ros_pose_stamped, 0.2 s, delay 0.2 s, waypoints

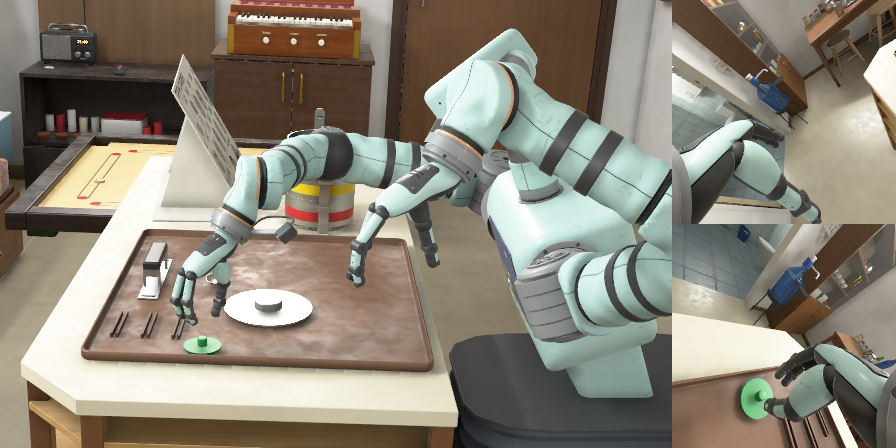R 621 116 62, 0 0 -100, 81 58 0, 26, tips 12 20 104, 20 59 106, 5 59 106. L 386 431 267, 0 0 -100, -87 -50 0, 81, tips 13 10 103, 18 -89 104, 3 -90 105. Base. Camera 487 1382 640, -4 -94 -33, -100 2 5
right_pose: {position: {x: 0.6207, y: 0.1160, z: 0.0623}, orientation: {x: -0.457, y: -0.890, z: 0.001, w: 0.001}}
right_gripper: {position: 0.0261}
right_thumb: {thumb_x: 0.0121, thumb_y: 0.0202, thumb_z: 0.1045}
right_index: {index_x: 0.0196, index_y: 0.0590, index_z: 0.1055}
right_middle: {middle_x: 0.0052, middle_y: 0.0589, middle_z: 0.1058}
left_pose: {position: {x: 0.3858, y: 0.4306, z: 0.2674}, orientation: {x: -0.866, y: 0.499, z: 0.000, w: 0.002}}
left_gripper: {position: 0.0806}
left_thumb: {thumb_x: 0.0127, thumb_y: 0.0104, thumb_z: 0.1033}
left_index: {index_x: 0.0178, index_y: -0.0891, index_z: 0.1042}
left_middle: {middle_x: 0.0034, middle_y: -0.0896, middle_z: 0.1052}
base: {forward: 0.0000, left: 0.0000, turn_left: 0.000}

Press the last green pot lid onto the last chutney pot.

right_pose: {position: {x: 0.6208, y: 0.1158, z: 0.0288}, orientation: {x: -0.457, y: -0.890, z: 0.000, w: 0.001}}
right_gripper: {position: 0.0164}
right_thumb: {thumb_x: 0.0131, thumb_y: 0.0262, thumb_z: 0.1045}
right_index: {index_x: 0.0196, index_y: 0.0530, index_z: 0.1055}
right_middle: {middle_x: 0.0052, middle_y: 0.0529, middle_z: 0.1058}
left_pose: {position: {x: 0.3863, y: 0.4303, z: 0.2672}, orientation: {x: -0.866, y: 0.499, z: 0.000, w: 0.002}}
base: {forward: 0.0004, left: 0.0007, turn_left: 0.000}
